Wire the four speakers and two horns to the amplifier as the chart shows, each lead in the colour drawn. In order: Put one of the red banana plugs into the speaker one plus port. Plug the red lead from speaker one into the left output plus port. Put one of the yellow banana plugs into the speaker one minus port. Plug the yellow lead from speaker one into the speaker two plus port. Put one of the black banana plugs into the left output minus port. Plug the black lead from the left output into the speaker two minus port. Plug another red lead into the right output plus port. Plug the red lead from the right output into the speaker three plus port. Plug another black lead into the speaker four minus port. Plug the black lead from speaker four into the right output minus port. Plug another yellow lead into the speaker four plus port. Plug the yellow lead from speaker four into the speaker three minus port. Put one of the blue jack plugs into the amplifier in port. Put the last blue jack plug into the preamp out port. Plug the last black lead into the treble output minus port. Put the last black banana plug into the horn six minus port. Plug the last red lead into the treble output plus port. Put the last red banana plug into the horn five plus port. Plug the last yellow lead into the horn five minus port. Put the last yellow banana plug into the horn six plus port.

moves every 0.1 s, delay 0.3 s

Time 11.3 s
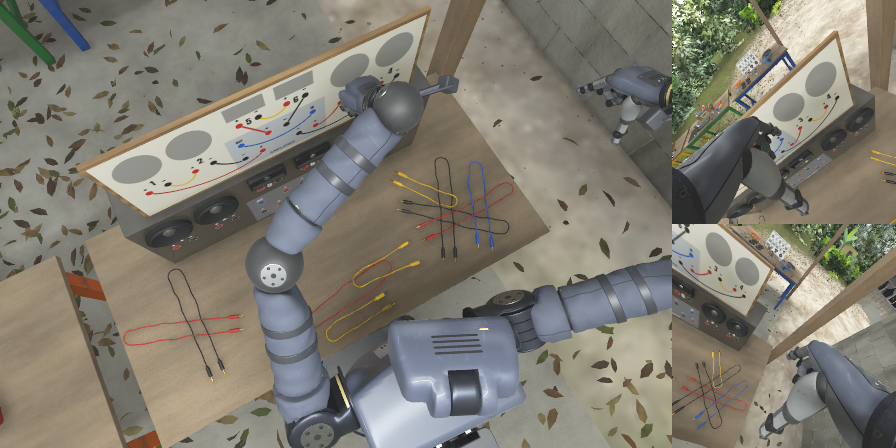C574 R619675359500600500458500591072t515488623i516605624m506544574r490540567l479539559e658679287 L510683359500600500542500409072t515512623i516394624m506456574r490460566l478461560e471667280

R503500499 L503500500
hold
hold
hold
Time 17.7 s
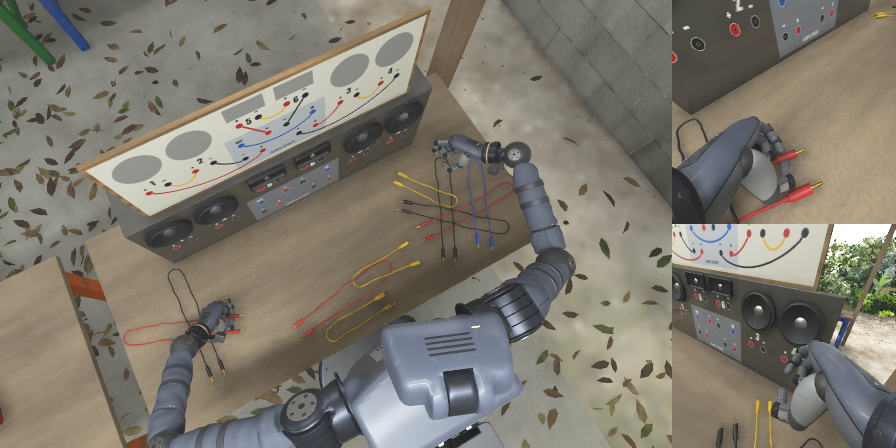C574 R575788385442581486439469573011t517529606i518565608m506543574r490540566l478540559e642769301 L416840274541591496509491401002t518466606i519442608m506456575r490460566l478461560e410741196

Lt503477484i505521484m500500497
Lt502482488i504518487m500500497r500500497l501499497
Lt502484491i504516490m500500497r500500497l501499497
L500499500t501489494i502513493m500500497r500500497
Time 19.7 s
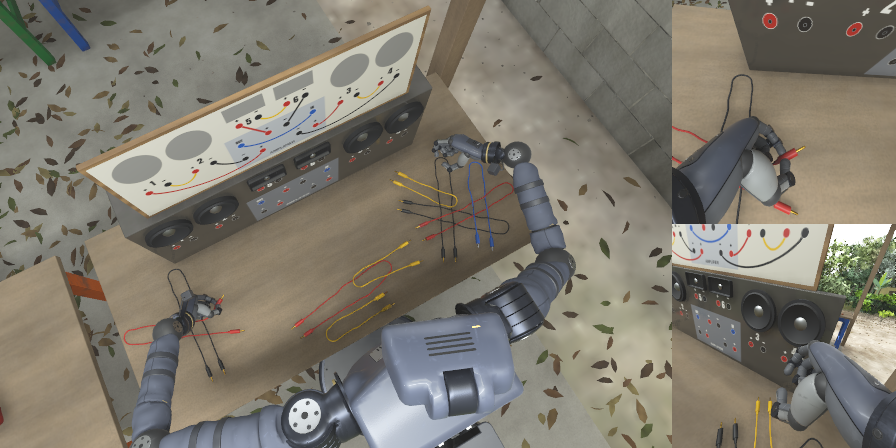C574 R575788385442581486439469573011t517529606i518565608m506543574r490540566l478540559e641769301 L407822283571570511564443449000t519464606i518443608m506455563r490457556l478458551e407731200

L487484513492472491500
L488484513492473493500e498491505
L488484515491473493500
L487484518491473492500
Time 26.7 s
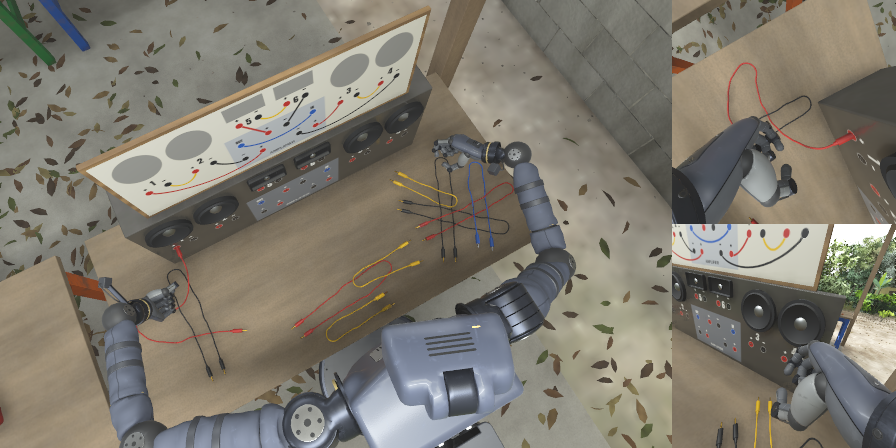C574 R576788385442581486439469573011t517529606i518565608m506543574r490540566l478540559e642769301 L387801293564553555551417520012t517472606i517434608m506456574r490460566l478461559e406727204

L526510504509522503500e502515501
L527510503510523503500e503516499
L527511501511524504500e504517498
L527511500512524504500e505519497
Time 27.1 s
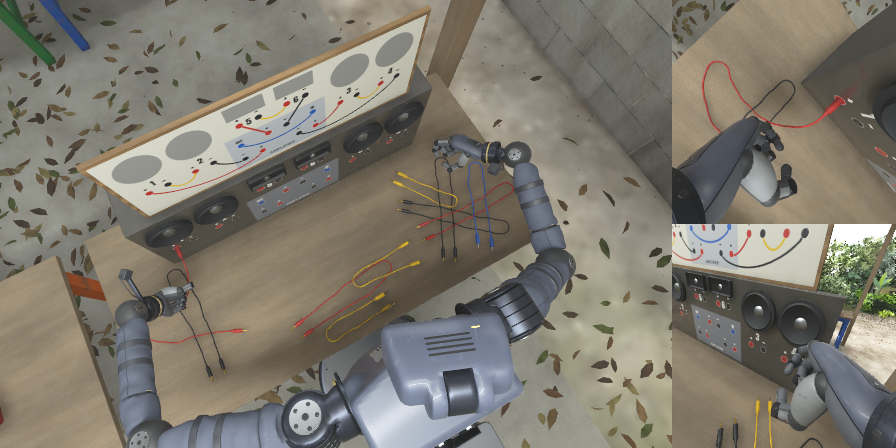C574 R576788385442581486439469573011t517529606i518565608m506543574r490540566l478540559e642769301 L396804294575551542557418498012t517472606i517434608m506456574r490460566l478461559e407733204

L527511497513524505500e506520494
L525511494514524506500e507520492
L522511492515524507500e508519490
L519511491516523507500e509519489
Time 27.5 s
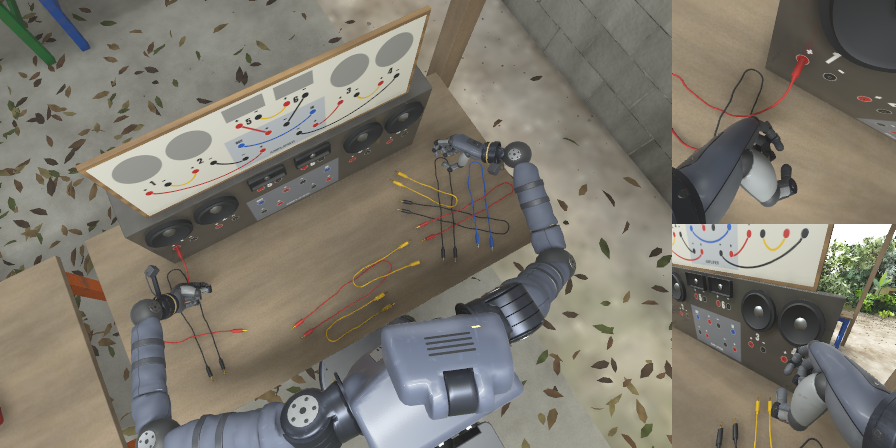C574 R576788385442581486439469573011t517529606i518565608m506543574r490540566l478540559e642769301 L409809294584550521555424464012t517472606i517434608m506456574r490460566l478461559e409741202

L516510488516522508500e510518487
L514510486516520509500e512518484
L510510484515519509500e512516483
L507510483515518510500e512514483
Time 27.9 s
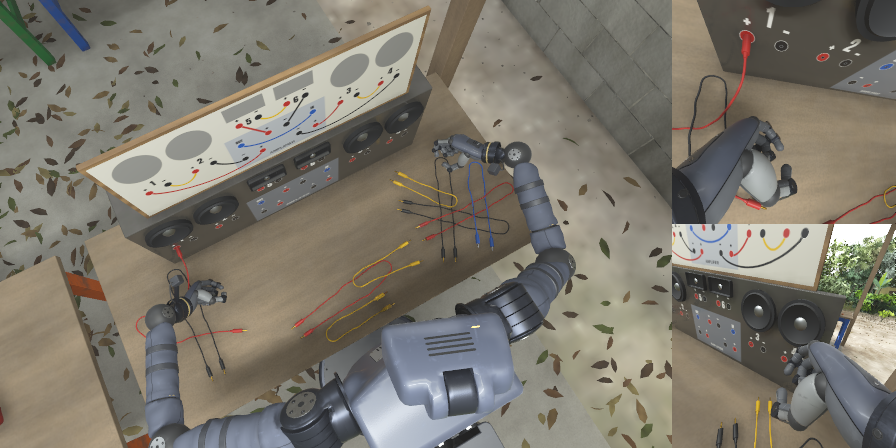C574 R576788385442581486439469573011t517529606i518565608m506543574r490540566l478540559e642769301 L418814289582558502541444428012t517472606i517434608m506456574r490460566l478461559e413749197

L504509482514516511500e513512481
L501508480513515511500e513510481
L498508480512514511500e512508482
L497507480511512511500e512506482
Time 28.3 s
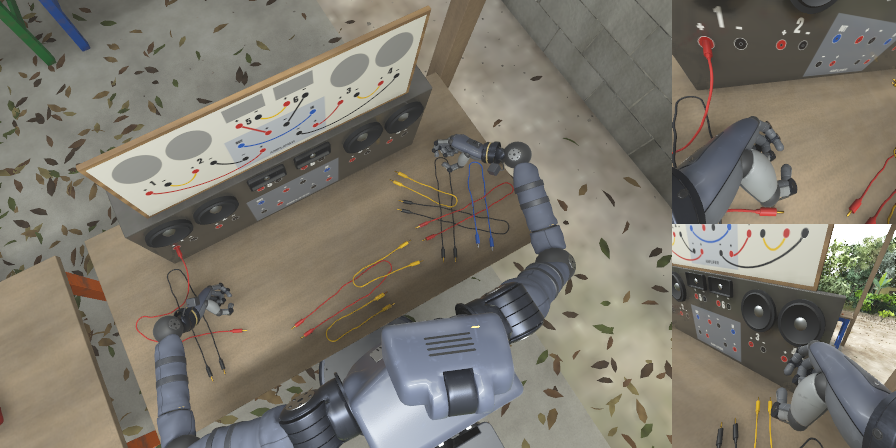C574 R576788385442581486439469573011t517529606i518565608m506543574r490540566l478540559e642769301 L421819281571570496526468409012t517472606i517434608m506456574r490460566l478461559e418755189

L496506481510511512500e512505482
L494505481509510511500e511503483
L494504482507508510500e509502485
L494503484505507509500e508501487
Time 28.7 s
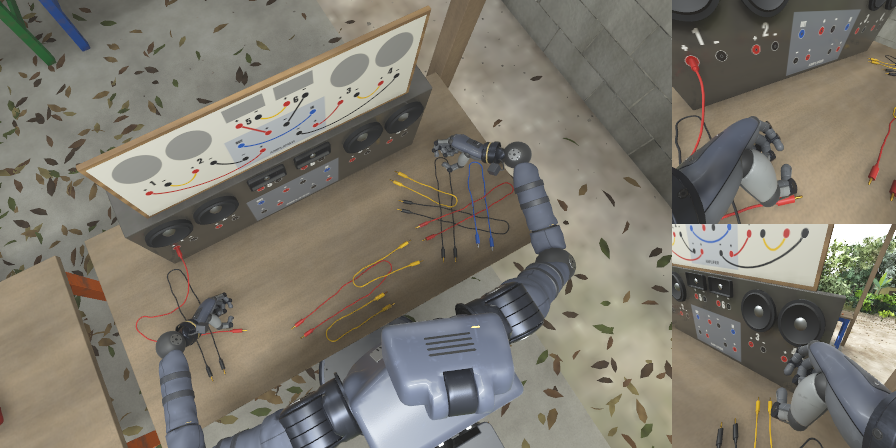C574 R575788385442581486439469573011t517529606i518565608m506543574r490540566l478540559e642769301 L420822274559580496514485402012t517472606i517434608m506456574r490460566l478461559e423758181

L495503487504506508500
R500500500 L496502489504505506500
L496501492503504505500
L497501494
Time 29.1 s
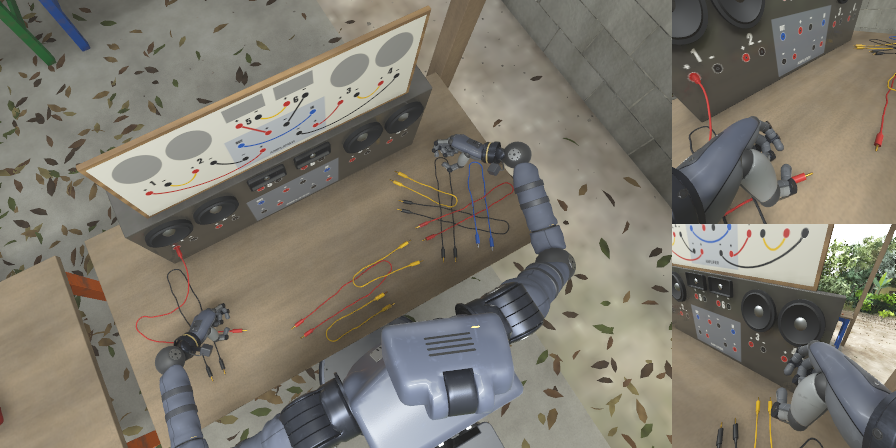C574 R576788385442581486439469573011t517529606i518565608m506543574r490540566l478540559e642769301 L416824266546589498503496400012t517472606i517434608m506456574r490460566l478461559e427758175

L499501497500501501500
hold
hold
L502506500500499500500
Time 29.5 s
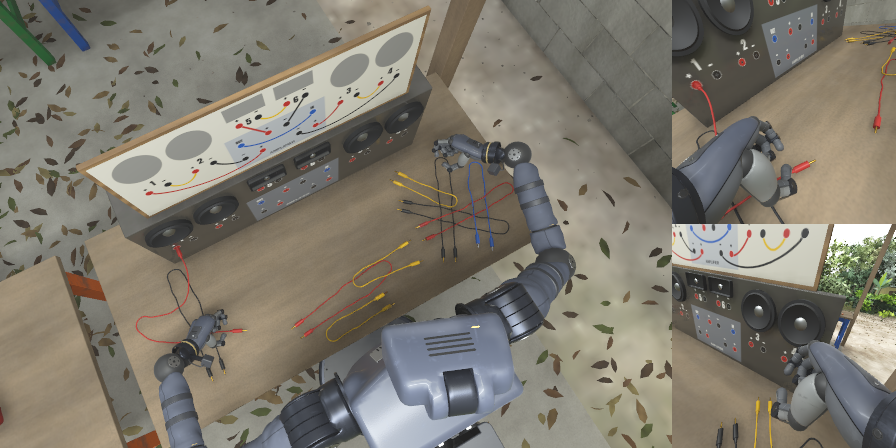C574 R576788385442581486439469573011t517529606i518565608m506543574r490540566l478540559e642769301 L415825263541591499499500400012t517472606i517434608m506456574r490460566l478461559e428758173

L504513500500498500500
L506517499500498500500
L506518500500498501500
L507521499500497501500
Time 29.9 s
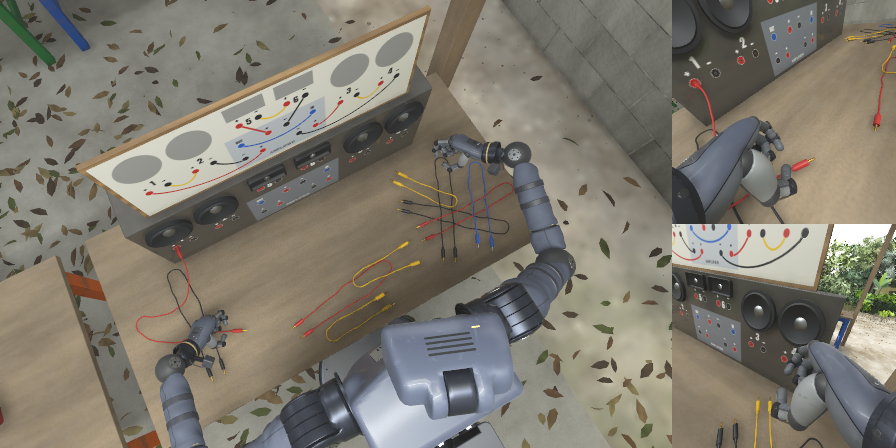C574 R576788385442581486439469573011t517529606i518565608m506543574r490540566l478540559e642769301 L416828263541591500500500400012t517472606i517434608m506456574r490460566l478461559e429759174

L508524500
L506520499
L501511500
L500506500
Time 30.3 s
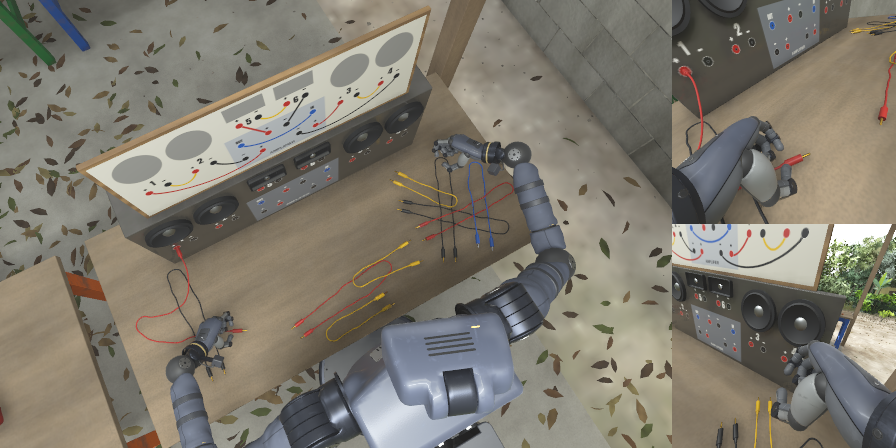C574 R576788385442581486439469573011t517529606i518565608m506543574r490540566l478540559e642769301 L419837263540592501503500400012t517472606i517434608m506456574r490460566l478461559e432764174

L500503500
L500501500
L500501500i500501500
hold
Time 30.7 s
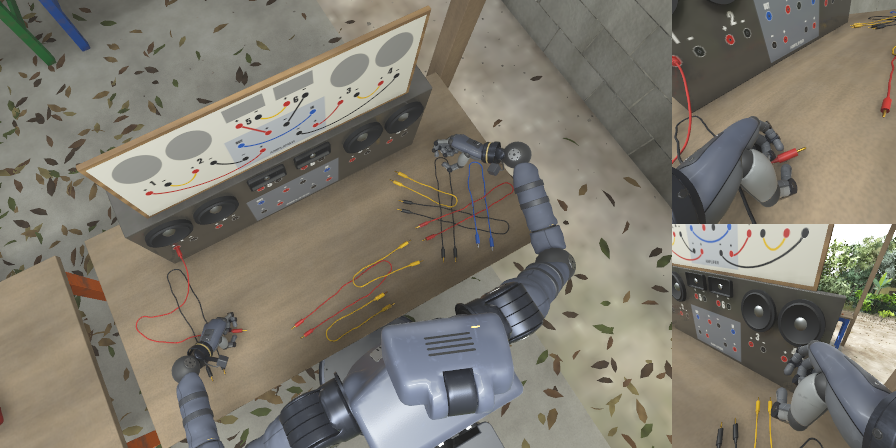C574 R576788385442581486439469573011t517529606i518565608m506543574r490540566l478540559e642769301 L419840263540592501503500400011t518472606i518434608m506456574r490460566l478461559e434766175

hold
L500500500t500495500i501505500
L500499500
Li501505500
Li500505500
Lt500499500i500505500
Lt500499500i500505500
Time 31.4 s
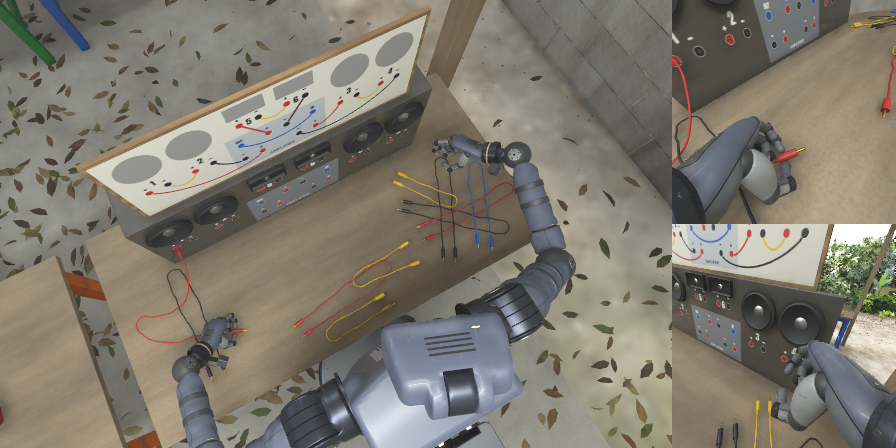C574 R575788385442581486439469573011t517529606i518565608m506543574r490540566l478540559e642769301 L419840263540592501503500400004t518467606i519440608m506456574r490460566l478461559e433766175

Lt500501500i500501500
Lt501492495i502508494m500500498r500500499l501500499
Lt502482489i504516488m500500497r500500497l501500497
Lt503476484i505521483m500500497
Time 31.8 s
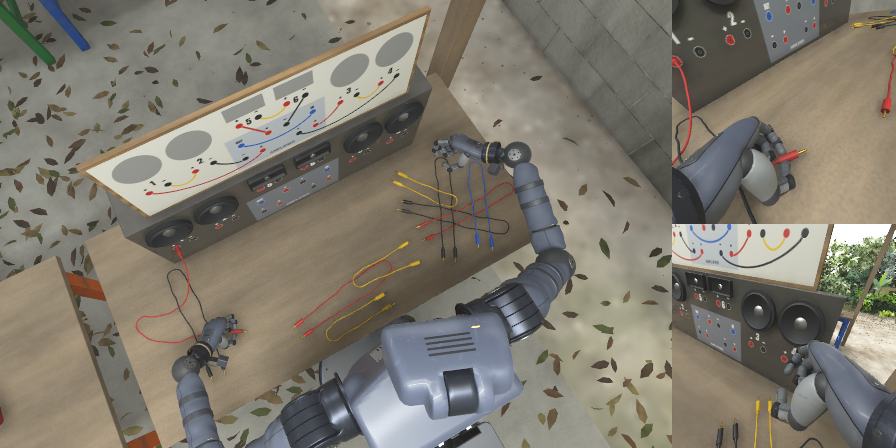C574 R576788385442581486439469573011t517529606i518565608m506543574r490540566l478540559e642769301 L419840263540592501503500400002t517467607i518443608m506456574r490460566l478461559e433766175

Li505521485m500500497r500500497
Lt503476485i505522484m500500497r500500497l500500498
Lm500500497l501499498
Lt503477485m500500497r500500497l501499498
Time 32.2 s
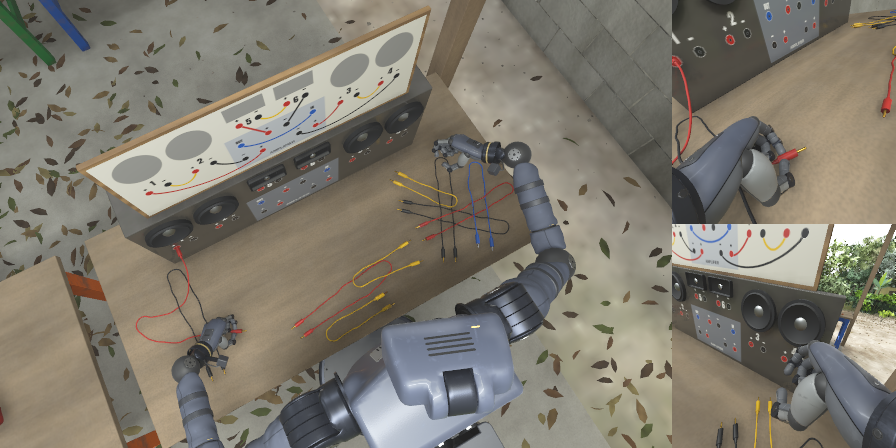C574 R576788385442581486439469573011t517529606i518565608m506543574r490540566l478540559e642769301 L419840263540592501503500400000t518464605i519444607m506456571r490460563l479460556e433766175

Lm500500497r500499497l500499498
hold
Li505523482m500500497r500499497l500500498
L500497500500499500500
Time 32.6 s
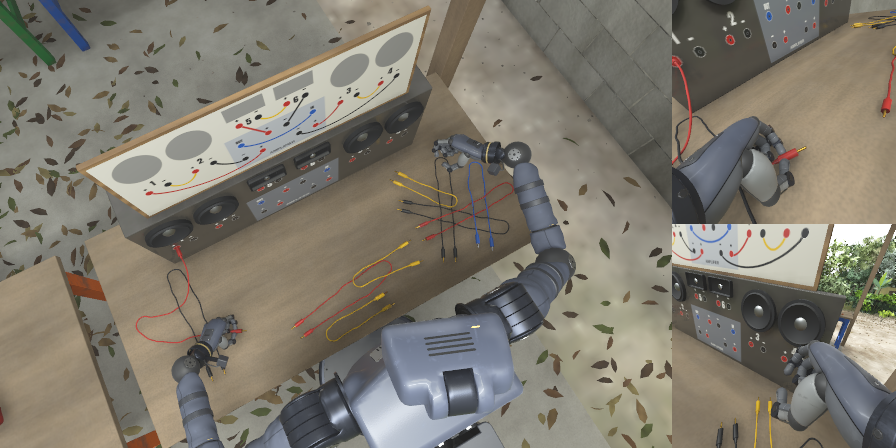C574 R575788385442581486439469573011t517529606i518565608m506543574r490540566l478540559e642769301 L419840263540592501503500400000t518464606i519444608m506456567r490460559l479459553e433766175

L501492501499497500500t503477484m500499497r500499498l500499498
L503488504497494499500
L506487507494489498500
L507487511492485497500r500498499
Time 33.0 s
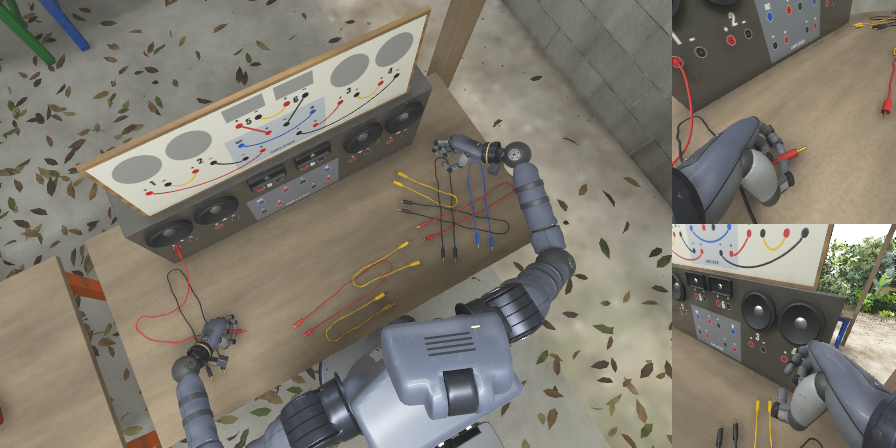C574 R575788385442581486439469573011t517529606i518565608m506543574r490540566l478540559e642769301 L419838263540592502505499400000t518464606i519444608m506456564r490459557l478459552e433765174

L507487515490483496500
L508487519488482493500
L509487522487481490500
L510486526487479488500
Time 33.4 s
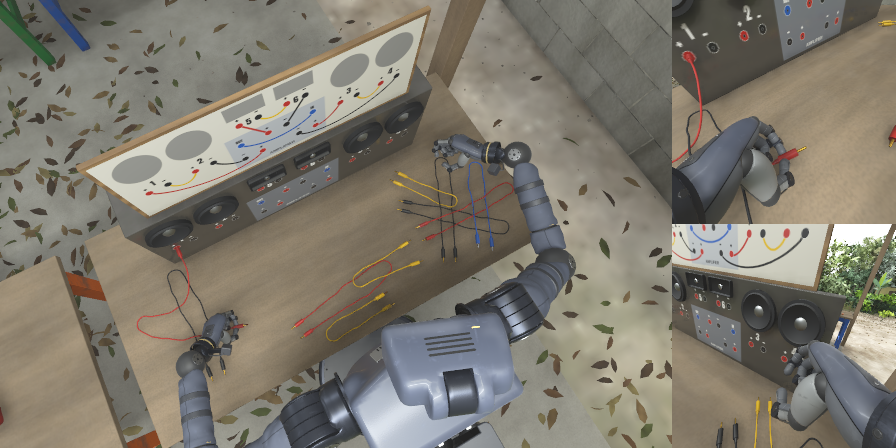C574 R576788385442581486439469573011t517529606i518565608m506543574r490540566l478540559e642769301 L422833268544590499524488404000t518464606i519444608m506455563r490457556l478458551e429759174

L512486529486478486500
L514486532486477484500
L515487534488477483500
L516488536489476483500
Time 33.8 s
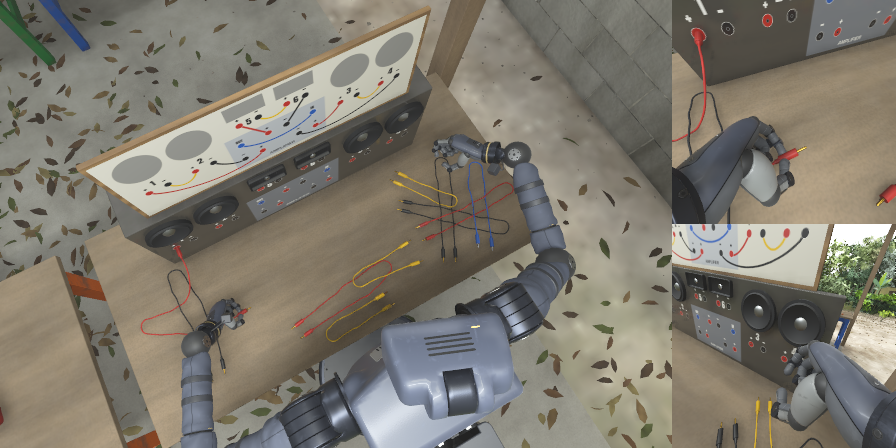C574 R575788385442581486439469573011t517529606i518565608m506543574r490540566l478540559e642769301 L428826280561579498549460423000t518464606i519444608m506455563r490457556l478458551e425762183

L518488537490475484500
L520489538492475485500
L522492538493475487500
L525494538494474490500
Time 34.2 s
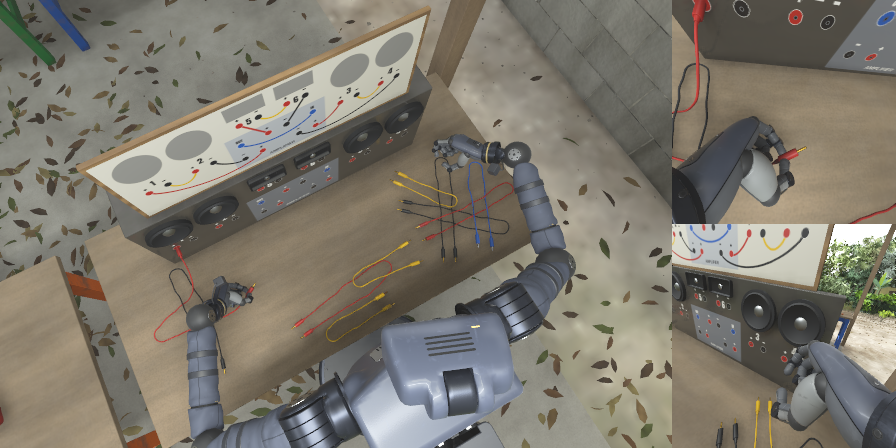C574 R575788385443581486439469573011t517529606i518565608m506543574r490540566l478540559e642769301 L435820294576564510559439447000t518464606i519444608m506455563r490457556l478458551e427771196

L528496537495474494500
L531500536495475498500
L533504536494475503500
L532508536492474506500
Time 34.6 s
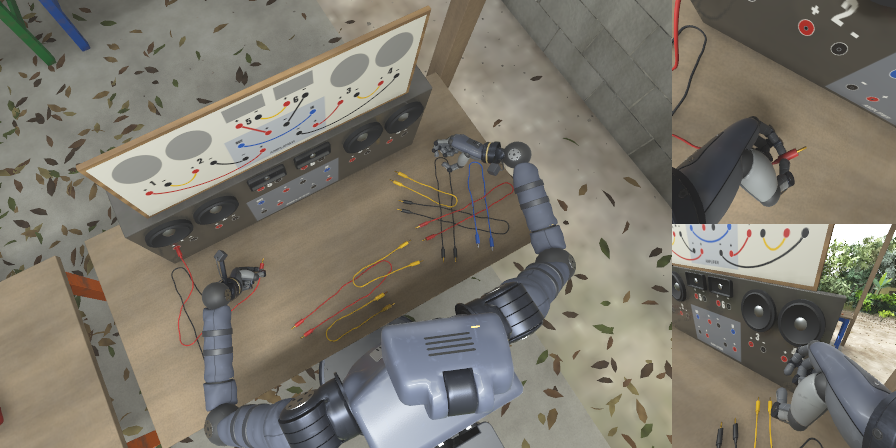C574 R575788385443581486439469573011t517529606i518565608m506543574r490540566l478540559e642769301 L447817314575555537564425480000t518464606i519444608m506455563r490457556l478458551e433779209

L531510537490474507500
L526510540491472504500
L519509544493471500500
L509508545496477498500
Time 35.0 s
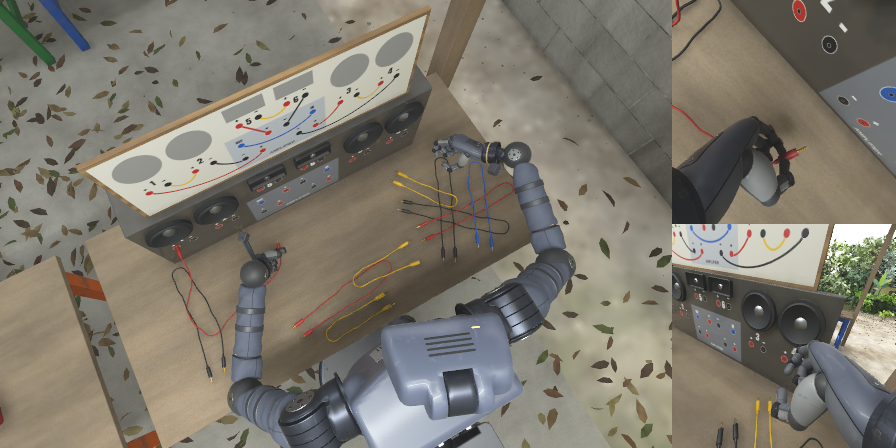C574 R575788385442581486439469573011t517529606i518565608m506543574r490540566l478540559e642769301 L458821328556564552570430510000t518464606i519444608m506455563r490457556l478458551e445788226

L499507544499486498500
L494505535500493498500
L493503522
L495502511
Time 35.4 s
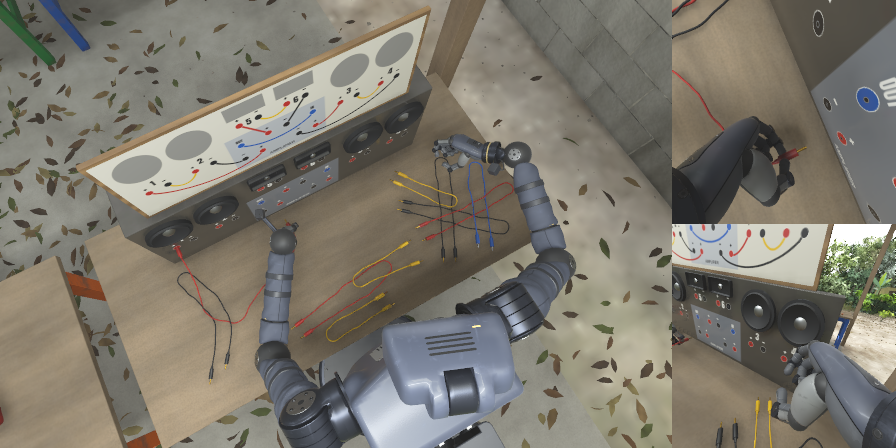C574 R576788385442581486439469573011t517529606i518565608m506543574r490540566l478540559e642769301 L462825350538567564561430538000t518464606i519444608m506455563r490457556l478458551e458788248

hold
L499499500
hold
L499500500
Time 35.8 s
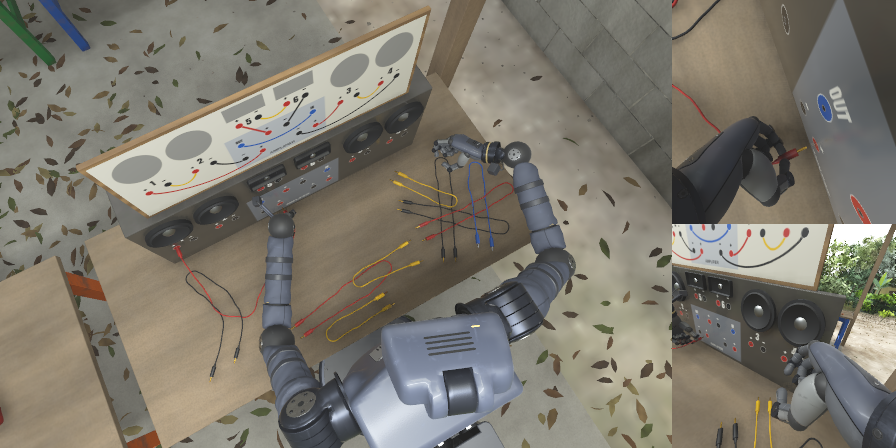C574 R576788385442581486439469573011t517529606i518565608m506543574r490540566l478540559e642769301 L461826354538567564560430538000t518464606i519444608m506455563r490457556l478458551e459785253

hold
hold
hold
hold
L500500500501501501500
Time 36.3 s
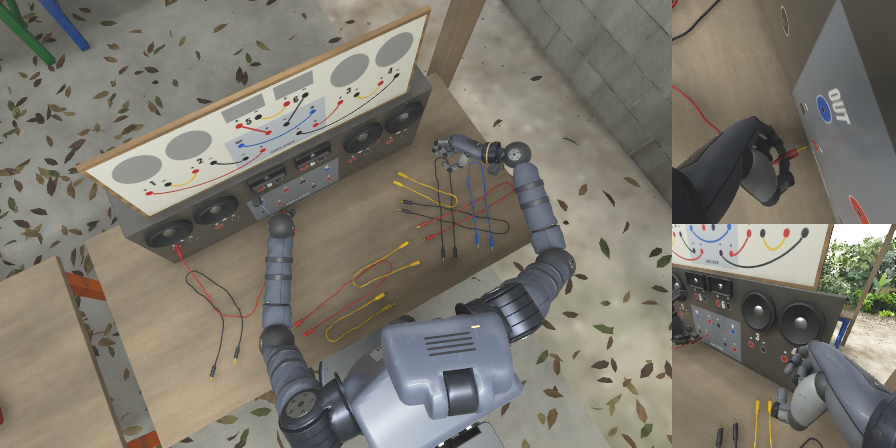C574 R576788385442581486439469573011t517529606i518565608m506543574r490540566l478540559e642769301 L461826354538567564560430538000t518464606i519444608m506455563r490457556l478458551e459785253

L499500502503503502500
L497500504503504502500
L497500505502502501500
L497500505
L497500505
L497499505501500500500
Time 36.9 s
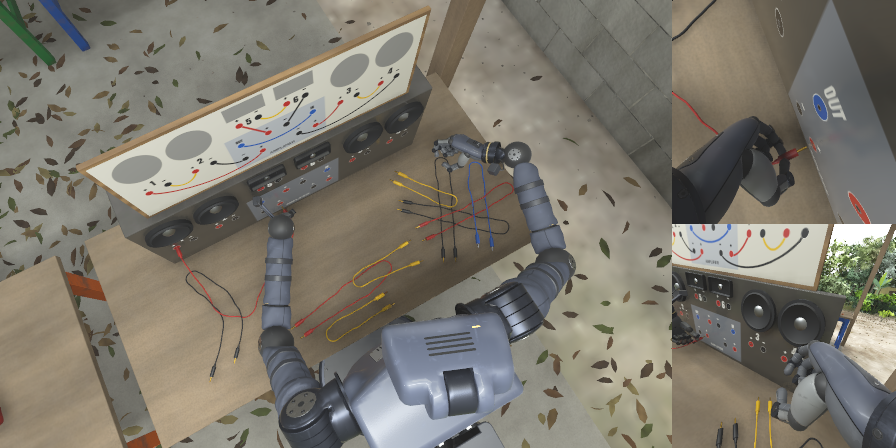C574 R576788385442581486439469573011t517529606i518565608m506543574r490540566l478540559e642769301 L460826355539566565563430534000t518464606i519444608m506455563r490457556l478458551e459785253

L497499504502499501500
L497498503502497501500
L497497503502497501500
L497498502502498501500
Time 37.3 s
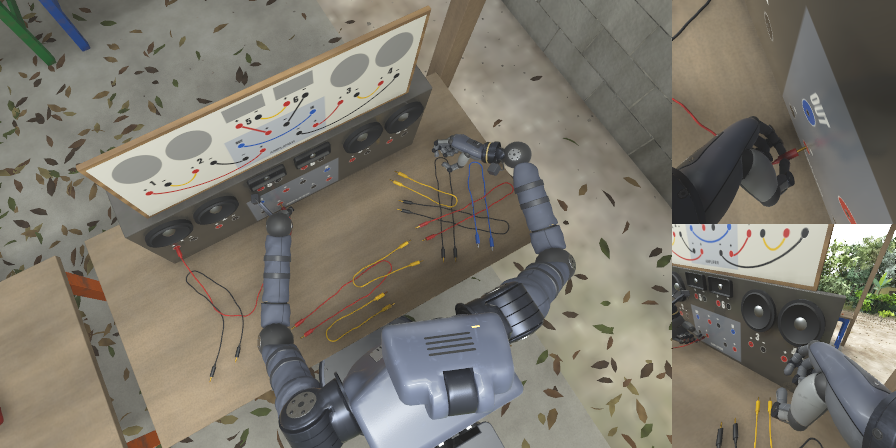C574 R576788385442581486439469573011t517529606i518565608m506543574r490540566l478540559e642769301 L458826358538565566563430533000t518464606i519444608m506455563r490457556l478458551e459785254

L498498502
hold
hold
hold
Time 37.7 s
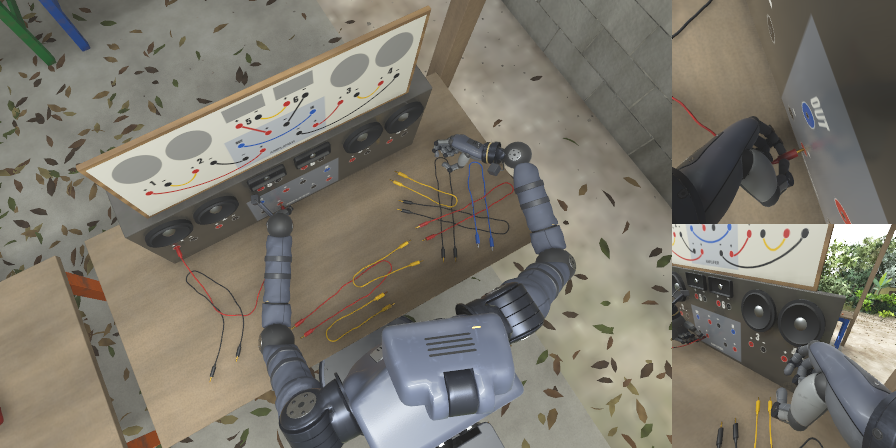C574 R576788385442581486439469573011t517529606i518565608m506543574r490540566l478540559e642769301 L458825358536564568563430533000t517464606i519444608m506455563r490457556l478458551e459785254

hold
L497497503501497500500t506474480i507526476
L496496504501495501500t506473479i507527475
L495496506501494501500
L494496509500493500500
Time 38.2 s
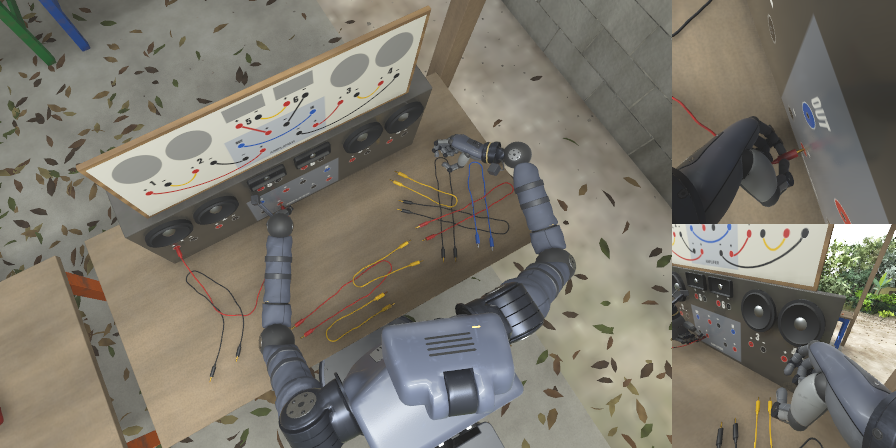C574 R576788385442581486439469573011t517529606i518565608m506543574r490540566l478540559e642769301 L458825358534564569562429535000t517464606i518444608m506455563r490457556l478458551e459785254

L494497509499494500500t505471477i508529475
L493497510499496500500
L492497510
L492497510500499500500
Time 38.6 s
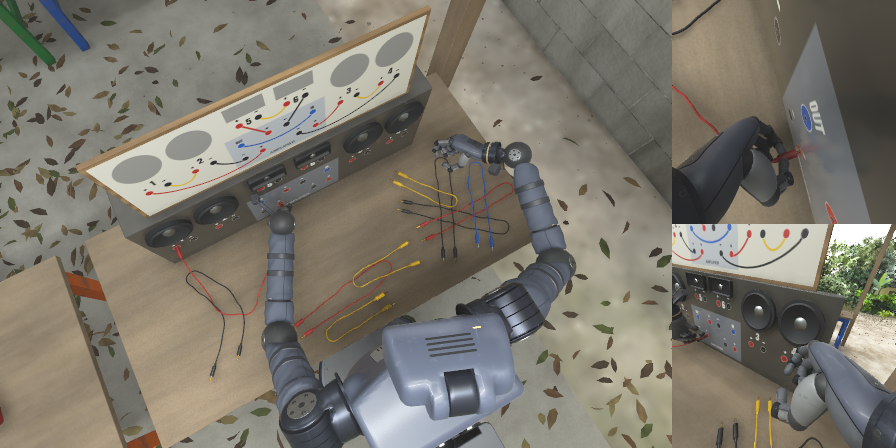C574 R576788385442581486439469573011t517529606i518565608m506543574r490540566l478540559e642769301 L457825360529564571559430540000t516463605i518443608m506455563r490457556l478458551e461784257

L493498510
hold
hold
hold
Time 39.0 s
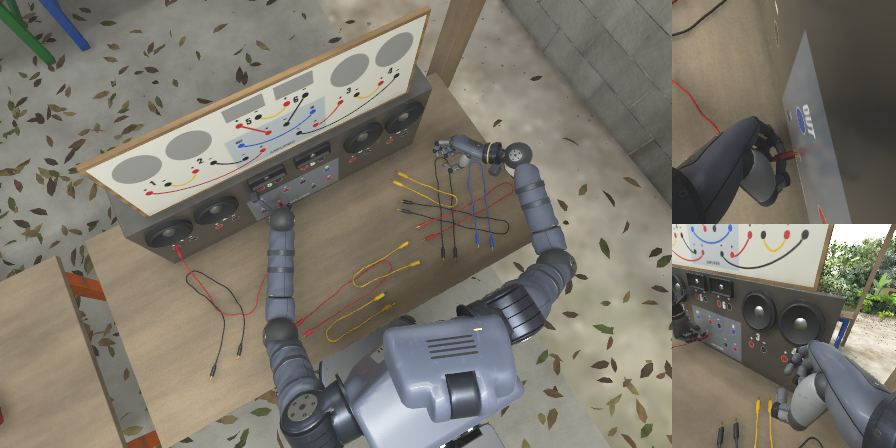C574 R576788385442581486439469573011t517529606i518565608m506543574r490540566l478540559e642769301 L456824361527565571558430542000t513462605i518442608m506455563r490457556l478458551e461783259

L497499503500501500500t509473479i508530475e495497501
L499499501500503500500t508480488i506524483m500500503r500501502l500501501
L500500500t505495497i502507494m500501506r500502506l501502505
L501500499500502500500t504508501i499494499m500503509r500504507l500501505
